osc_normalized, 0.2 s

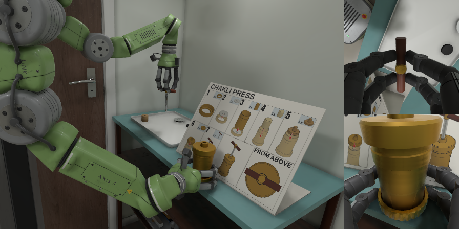R 463 -34 30, 70 69 -18, 70 -71 0, 52, tips 19 -32 147, 18 35 146, -18 42 146, -18 -40 146. L 411 325 214, 0 1 -100, 70 72 0, 7, tips 18 10 146, 18 -13 146, -18 -12 146, -18 11 146. Base. Camera 219 -666 411, 21 93 -29, 98 -20 5

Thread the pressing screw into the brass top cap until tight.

[0.000, -0.002, 0.000, 0.000, 0.000, 0.000, 0.41, 0.000, 0.000, 0.000, 0.000, 0.000, 0.000, 0.000, 0.000, 0.000, 0.000, 0.000, 0.000, 0.072, -0.283, 0.053, 0.001, -0.010, 0.151, 1.00, 0.000, 0.000, 0.000, 0.000, 0.000, 0.000, 0.000, 0.000, 0.000, 0.000, 0.000, 0.000, 0.000, 0.000, 0.000]
